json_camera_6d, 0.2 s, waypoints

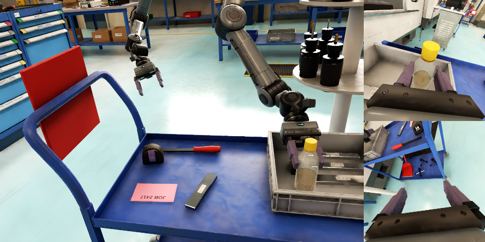R -144 -152 1292, 30 90 -31, -92 36 15, 94. L 328 107 721, -6 75 -66, -99 4 13, 50. Base. Camera 1223, -10 -88 -46
{"right": {"position": [-0.144, -0.152, 1.292], "rotation": [-0.249, -0.244, -0.937, -0.920, 0.362, 0.150], "gripper": 0.094}, "left": {"position": [0.328, 0.107, 0.721], "rotation": [-0.122, -0.657, -0.744, -0.991, 0.038, 0.129], "gripper": 0.050}, "base": [0.000, 0.000, 0.000]}

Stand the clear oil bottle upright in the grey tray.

{"right": {"position": [-0.144, -0.152, 1.291], "rotation": [-0.249, -0.245, -0.937, -0.920, 0.362, 0.150], "gripper": 0.094}, "left": {"position": [0.329, 0.119, 0.727], "rotation": [-0.126, -0.655, -0.745, -0.990, 0.039, 0.133], "gripper": 0.040}, "base": [0.000, 0.000, 0.000]}
